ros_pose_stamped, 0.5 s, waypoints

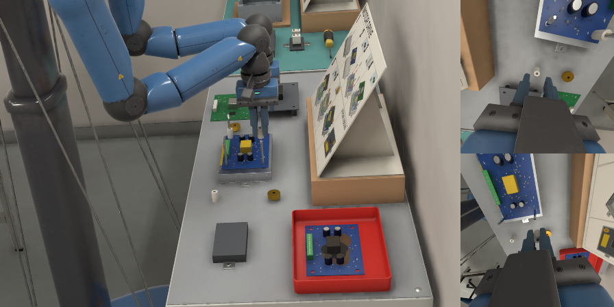R 402 14 143, 0 -1 -100, 100 4 0, 13. L 389 288 73, 0 0 -100, -100 -4 0, 31. Base. Camera 568 -1592 987, -13 86 -49, 99 10 -9
right_pose: {position: {x: 0.4016, y: 0.0135, z: 0.1431}, orientation: {x: 0.693, y: 0.721, z: -0.003, w: 0.002}}
right_gripper: {position: 0.0130}
left_pose: {position: {x: 0.3889, y: 0.2875, z: 0.0729}, orientation: {x: 0.722, y: -0.692, z: 0.001, w: 0.002}}
left_gripper: {position: 0.0307}
base: {forward: 0.0000, left: 0.0000, turn_left: 0.000}

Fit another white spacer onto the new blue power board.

right_pose: {position: {x: 0.3992, y: 0.0369, z: 0.1341}, orientation: {x: 0.693, y: 0.721, z: 0.000, w: -0.001}}
right_gripper: {position: 0.0000}
left_pose: {position: {x: 0.3903, y: 0.2893, z: 0.0503}, orientation: {x: 0.722, y: -0.692, z: 0.001, w: 0.000}}
base: {forward: -0.0001, left: 0.0000, turn_left: 0.000}
